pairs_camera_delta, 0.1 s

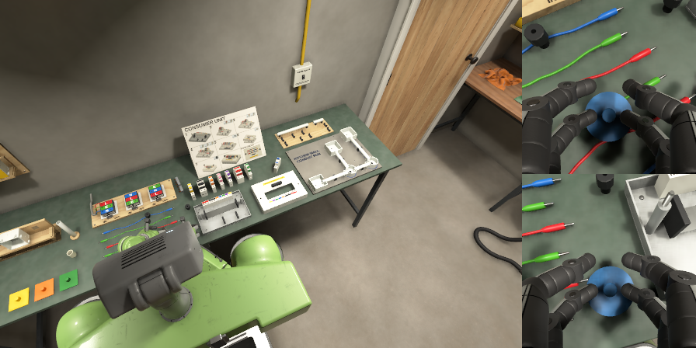R -351 276 1385, -11 -1 99, 98 -16 11, 25, tips 18 -21 147, 18 21 146, -18 21 146, -18 -20 147. L -496 283 1381, 8 -2 100, 99 9 -8, 26, tips 19 21 146, 18 -21 146, -18 -20 146, -18 20 146. Base. Camera 2161, -1 -60 -80

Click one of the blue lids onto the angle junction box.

R: position x=+0 y=+1 z=+3 rotation rx=+0.0 ry=-0.1 rz=+0.0 grip=-9 thumb thumb_x=+0 thumb_y=+5 thumb_z=+0 index index_x=+0 index_y=-5 index_z=+0 middle middle_x=+0 middle_y=-5 middle_z=+0 ring ring_x=+0 ring_y=+6 ring_z=+0 | L: position x=-1 y=+2 z=+3 rotation rx=-0.1 ry=-0.3 rz=-0.4 grip=-8 thumb thumb_x=+0 thumb_y=-4 thumb_z=+0 index index_x=+0 index_y=+4 index_z=+0 middle middle_x=+0 middle_y=+5 middle_z=+0 ring ring_x=+0 ring_y=-5 ring_z=+0 | base forward=+0 left=+0 turn_left=+0.0
